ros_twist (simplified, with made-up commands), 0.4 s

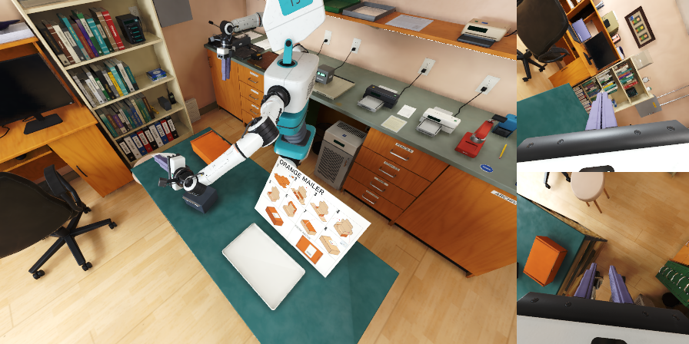R 472 -55 280, 6 21 -98, -2 -98 -21, 30. L 389 663 284, 94 -30 -14, 2 -39 92, 0. Base. Camera -244 1055 920, 27 -58 -77, -92 -40 -2

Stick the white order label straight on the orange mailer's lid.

right_twist: {linear: {x: -0.001, y: -0.003, z: 0.000}, angular: {x: 0.00, y: 0.00, z: 0.00}}
right_gripper: {position: 0.030}
left_twist: {linear: {x: 0.004, y: -0.001, z: 0.000}, angular: {x: 0.00, y: 0.00, z: 0.00}}
left_gripper: {position: 0.000}
cmd_vel: {linear: {x: 0.000, y: 0.000}, angular: {z: -0.527}}
